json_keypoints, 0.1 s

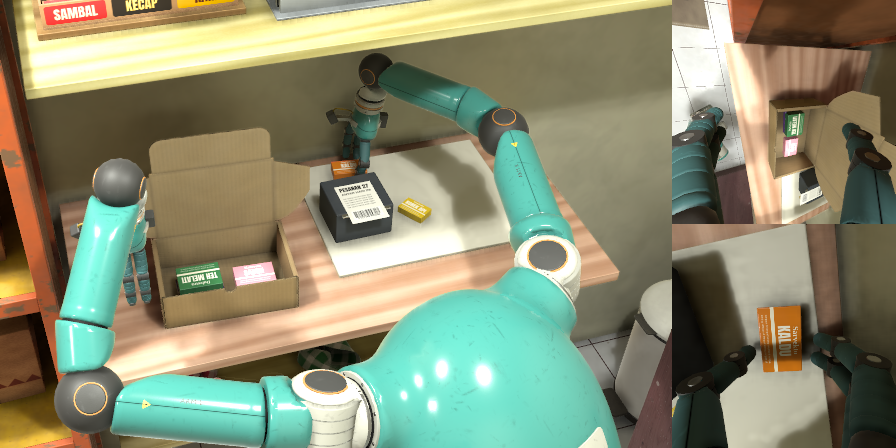R 674 -303 904, 8 13 -99, 88 -47 1, 62, tips 0 -40 146, 12 40 147, -12 38 147. L 505 305 1102, 33 -15 -93, 85 -37 37, 126, tips 0 75 145, 12 -74 147, -12 -74 147. Base. Camera -589 774 2194, 58 -47 -66, -61 -79 2
{"right": {"points": [664.9, -317.7, 1023.1, 637.9, -283.2, 904.1, 710.2, -321.9, 904.7], "thumb": [0.0, -40.2, 145.6], "index": [11.5, 40.0, 147.0], "middle": [-11.5, 37.9, 146.7]}, "left": {"points": [465.1, 324.0, 1213.9, 567.3, 278.4, 1129.0, 442.7, 332.6, 1075.5], "thumb": [0.0, 75.1, 145.4], "index": [11.5, -74.1, 146.5], "middle": [-11.5, -74.1, 146.5]}, "base": [0.0, 0.0, 0.000]}

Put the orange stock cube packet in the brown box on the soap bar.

{"right": {"points": [664.2, -317.8, 1016.8, 641.3, -285.4, 897.8, 705.5, -319.8, 898.4], "thumb": [0.0, -35.1, 145.6], "index": [11.5, 35.0, 147.0], "middle": [-11.5, 32.9, 146.7]}, "left": {"points": [465.1, 324.0, 1214.0, 567.3, 278.3, 1129.1, 442.7, 332.6, 1075.5]}}
